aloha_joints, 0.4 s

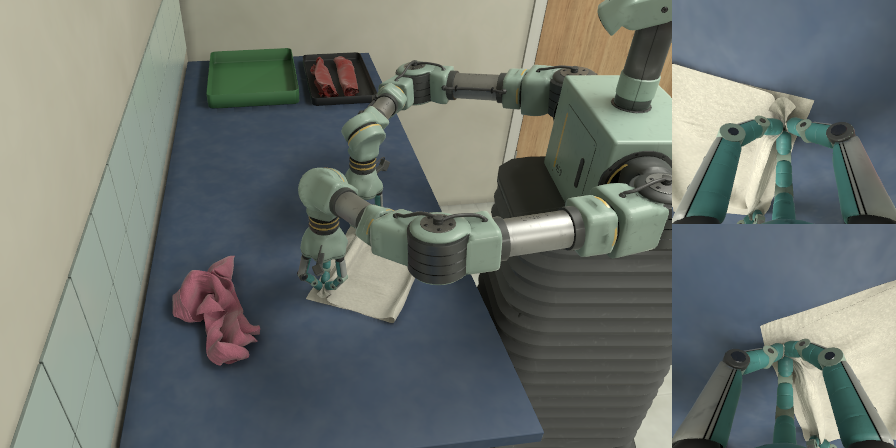R joints 81 32 -87 99 -133 109 100, 504 -141 21, 0 0 -100, -38 93 0, 1, tips 0 -7 145, 8 2 144, -8 6 145. L joints 87 16 -95 71 -122 100 49, 586 75 22, 1 0 -100, 91 41 1, 5, tips 0 12 144, 9 -5 142, -9 -5 143. Torso joints 341. Base. Camera 559 990 874, 0 -80 -61, -100 0 0
[1.522, 0.272, -1.666, 1.242, -2.125, 1.742, 0.854, 0.04, 0.000, 0.012, 0.144, 0.009, -0.005, 0.142, -0.009, -0.005, 0.143, 1.420, 0.558, -1.522, 1.729, -2.314, 1.894, 1.743, 0.01, 0.000, -0.007, 0.145, 0.008, 0.002, 0.144, -0.008, 0.006, 0.145, 0.341, 0.000, 0.000, 0.000]

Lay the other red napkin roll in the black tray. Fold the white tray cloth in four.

[1.524, 0.267, -1.666, 1.240, -2.125, 1.744, 0.856, 0.43, 0.000, 0.038, 0.147, 0.033, -0.020, 0.146, -0.034, -0.019, 0.147, 1.424, 0.564, -1.522, 1.730, -2.311, 1.896, 1.738, 0.44, 0.000, -0.039, 0.147, 0.034, 0.019, 0.146, -0.034, 0.019, 0.147, 0.341, 0.000, 0.000, 0.000]
